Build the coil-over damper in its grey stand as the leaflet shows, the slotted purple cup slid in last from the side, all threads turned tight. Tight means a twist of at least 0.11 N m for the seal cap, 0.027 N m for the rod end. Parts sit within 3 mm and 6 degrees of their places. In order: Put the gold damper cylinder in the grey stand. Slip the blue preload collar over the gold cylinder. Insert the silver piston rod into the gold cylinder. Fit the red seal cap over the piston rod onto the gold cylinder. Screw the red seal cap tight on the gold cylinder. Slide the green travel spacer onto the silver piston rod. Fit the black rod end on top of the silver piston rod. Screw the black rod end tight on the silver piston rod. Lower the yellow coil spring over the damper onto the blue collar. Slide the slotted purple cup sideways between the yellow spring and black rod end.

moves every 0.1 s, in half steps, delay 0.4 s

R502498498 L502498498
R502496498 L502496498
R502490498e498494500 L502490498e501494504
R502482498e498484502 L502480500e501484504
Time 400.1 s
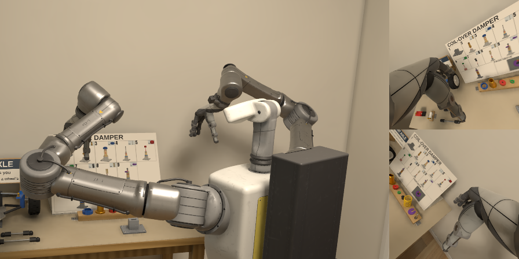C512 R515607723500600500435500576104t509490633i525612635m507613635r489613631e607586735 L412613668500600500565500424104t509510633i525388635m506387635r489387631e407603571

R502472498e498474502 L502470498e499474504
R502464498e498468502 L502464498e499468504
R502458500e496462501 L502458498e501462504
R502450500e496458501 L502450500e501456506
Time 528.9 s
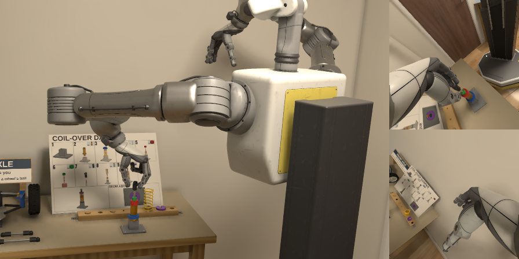C512 R526536719500600500435500576104t509490633i525612635m507613635r489613631e618515731 L457639671498600499407498463023t515469634i525430635m507429636r489455569e418558582

L507500495502422500500
L506498497502414500500
L506498499504402501500
L504498499504392501500e532608510
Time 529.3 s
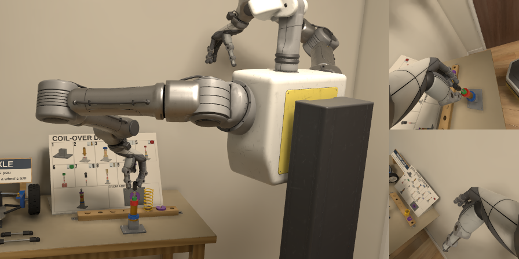C512 R526536719500600500435500576104t509490633i525612635m507613635r489613631e618515731 L457639671499600499446499416023t515469635i525430635m507429636r489456571e417560571

L504498501502388502500
L502498502500388502500
L504498501500390502500e551582586
L504498499501410504500
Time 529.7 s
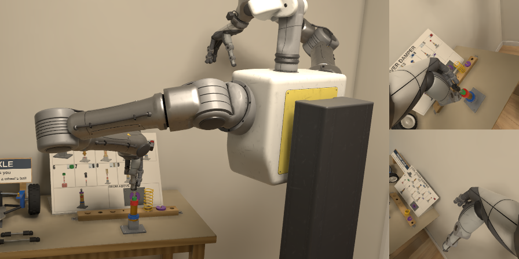C512 R526536719500600500435500576104t509490633i525612635m507613635r489613631e618515731 L458639670501600499509499400023t515469635i525430635m507429636r489456571e421581566

L504496499499452504500
L502498498499484504500
L499498496
hold
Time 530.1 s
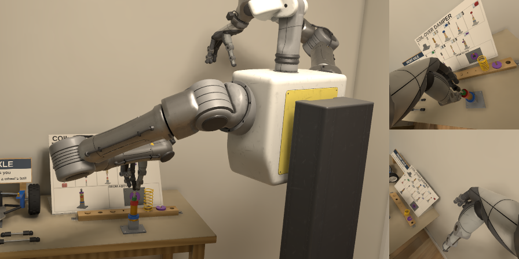C512 R526536719500600500435500576104t509490633i525612635m507613635r489613631e618515731 L458639671502600501577499437023t515469635i525430635m507429636r489456571e430597580

L501498496500502500500t501496500i500503500m500504500
L501500496500506500500t501494500i500505500m500506500
L501500496500508500500i500505500m500506500
L502498498500508500500t501495500i500505500m500506500
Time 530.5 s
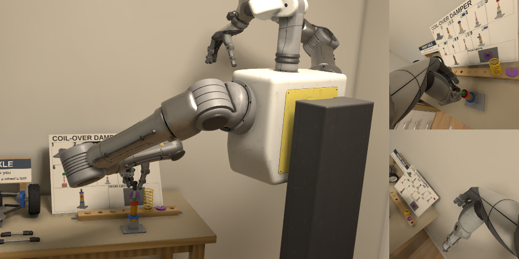C512 R526536719500600500435500576104t509490633i525612635m507613635r489613631e618515731 L458639671500600501585501447023t515469635i525430635m507429636r489456571e432599583

L500498498500510500500t501495500i500505500m500506500
L500498498500518500500t501495500i500506500m500506500
L499500496500540500500t500499499i500502499m500502499
L499504496500574500500t501492497i499503498m500504497r500500499
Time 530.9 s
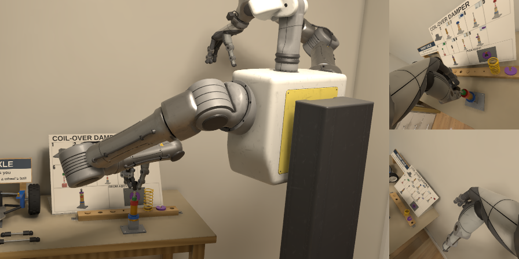C512 R526536719500600500435500576104t509490633i525612635m507613635r489613631e618515731 L459639670500600500583500444012t516463635i525435636m507436636r489456571e431598581

L499504496500598500500t502485495i499505498m499506497r500500497
L499502494500608498500t502481493i498508497m499508496
L497502496500610498500t501483494r500500497
L498502498502610498500t501485495i498510497r500500497
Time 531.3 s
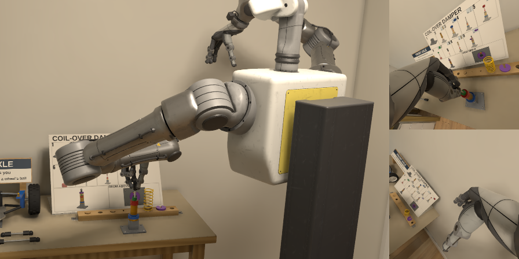C512 R526536719500600500435500576104t509490633i525612635m507613635r489613631e618515731 L459640671499600500568500427007t516462635i526438636m507439636r489456571e427593574

L498502498501610496500t501485495r500500497
L498502498499608496500t501485495r500500497
L494504501497604496500t501485495m500506498r500499497
L496502501500606500500t501485495r500499497
